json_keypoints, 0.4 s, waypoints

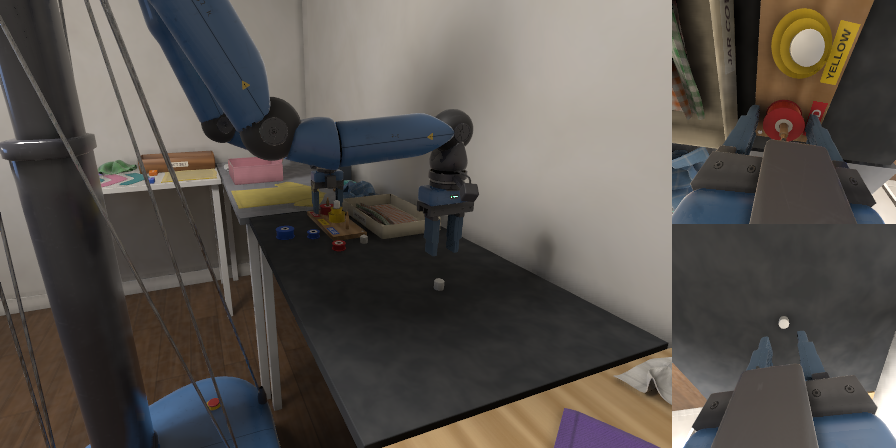R 563 -253 863, 0 0 -100, 100 0 0, 38. L 504 292 799, 0 0 -100, -100 0 0, 68. Base. Camera 135 -847 1151, 31 89 -32, 94 -33 -1
{"right": {"points": [562.8, -252.9, 982.8, 534.3, -252.6, 862.6, 592.3, -252.7, 862.9]}, "left": {"points": [504.3, 292.3, 919.2, 460.5, 292.0, 799.1, 548.3, 292.3, 799.2]}, "base": [0.0, 0.0, 0.000]}

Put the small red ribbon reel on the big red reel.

{"right": {"points": [562.6, -252.9, 982.9, 534.1, -252.6, 862.7, 592.2, -252.7, 863.0]}, "left": {"points": [502.8, 286.0, 984.0, 459.2, 285.8, 863.9, 547.0, 286.0, 864.1]}, "base": [0.0, -0.1, 0.000]}
